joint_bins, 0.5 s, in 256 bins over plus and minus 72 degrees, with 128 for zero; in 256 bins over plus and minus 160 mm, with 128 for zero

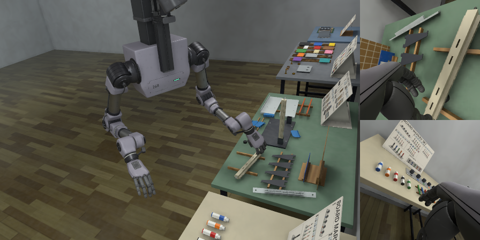R joints -32 9 132 0 -48 0, 351 -305 225, 26 -11 -96, 96 12 25, 96, tips 15 -12 123, 26 105 124, 5 106 125, -16 106 122, -40 102 103. L joints -22 15 104 -7 -66 2, 286 420 82, -33 36 -87, -94 -5 34, 42, tips 15 -18 124, 23 -75 126, 5 -75 125, -13 -76 122, -34 -76 109. Torso joints 572. Base. Camera 1295 -573 1095, -78 40 -49, 50 86 -10

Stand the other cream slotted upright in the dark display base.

128 128 128 128 128 128 255 128 128 128 128 128 128 128 128 128 128 128 128 128 128 128 120 129 129 131 152 161 112 128 128 128 128 128 128 128 128 128 128 128 128 128 128 128 128 128 128 128
